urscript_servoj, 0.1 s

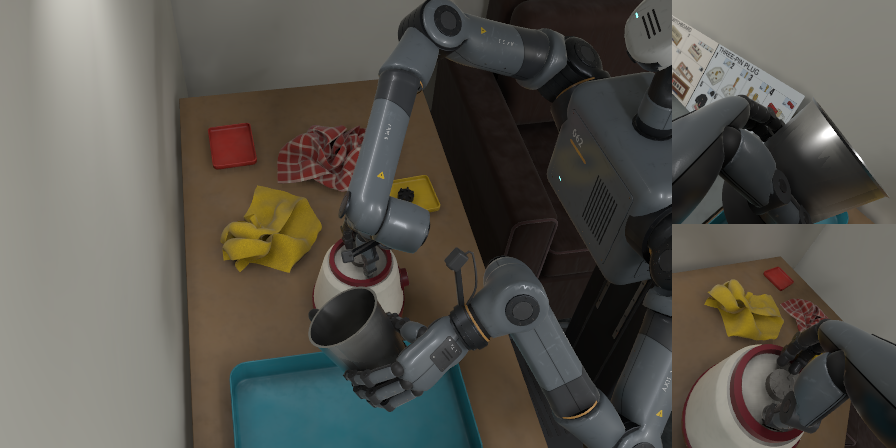R joints 114 33 -106 82 -79 100 -35, 517 -40 160, 1 1 -100, 12 -99 0, 49, tips 17 14 124, 26 79 125, 6 80 125, -13 40 66. L joints 26 39 -5 133 19 -94 101, 589 244 310, 61 -49 -62, -62 -78 1, 90, tips 16 24 117, 27 -83 125, 6 -82 126, -16 -83 122. Torso joints 590. Camera 769 745 1241, -16 -62 -77, -97 24 1
servoj([1.9880, 0.5747, -1.8498, 1.4302, -1.3829, 1.7368, -0.6065]) # right
rq_move(125) # right
set_thumb([0.017, 0.014, 0.124]) # right
set_index([0.026, 0.079, 0.125]) # right
set_middle([0.006, 0.080, 0.125]) # right
set_ring([-0.013, 0.040, 0.066]) # right
servoj([0.4470, 0.6786, -0.0878, 2.3196, 0.3259, -1.6431, 1.7600]) # left
rq_move(16) # left
set_thumb([0.016, 0.024, 0.117]) # left
set_index([0.027, -0.083, 0.125]) # left
set_middle([0.006, -0.082, 0.126]) # left
set_ring([-0.016, -0.083, 0.122]) # left
set_torso([0.590])

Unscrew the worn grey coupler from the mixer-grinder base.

servoj([1.9551, 0.4903, -1.9135, 1.2198, -1.1468, 1.8407, -0.3233]) # right
rq_move(124) # right
set_index([0.027, 0.078, 0.125]) # right
servoj([0.4455, 0.6767, -0.0856, 2.3223, 0.3276, -1.6432, 1.7611]) # left
rq_move(54) # left
set_thumb([0.016, 0.001, 0.125]) # left
set_index([0.025, -0.057, 0.120]) # left
set_middle([0.006, -0.066, 0.122]) # left
set_ring([-0.017, -0.077, 0.121]) # left
set_torso([0.591])
